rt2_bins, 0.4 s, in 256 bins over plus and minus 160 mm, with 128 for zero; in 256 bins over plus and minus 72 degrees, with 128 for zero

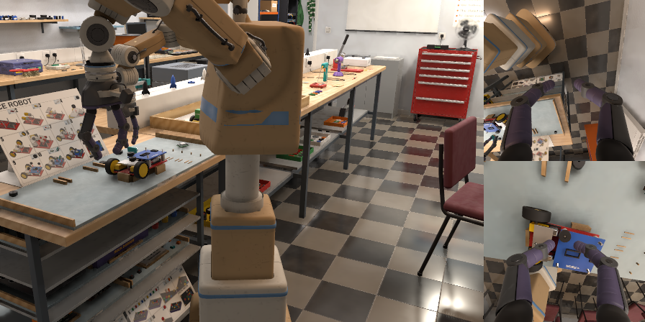R 385 -371 122, 0 0 -100, -36 -93 0, 30, tips 0 -24 146, 0 23 147. L 308 307 301, 0 -1 -100, 63 78 0, 31, tips 0 24 146, 0 -23 147. Base. Camera 88 1237 588, -6 -95 -32, -100 6 2

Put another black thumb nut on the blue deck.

0 129 129 128 128 128 128 194 128 128 128 128 128 128 129 130 127 128 128 128 193 128 128 128 128 128 128 122 122 130
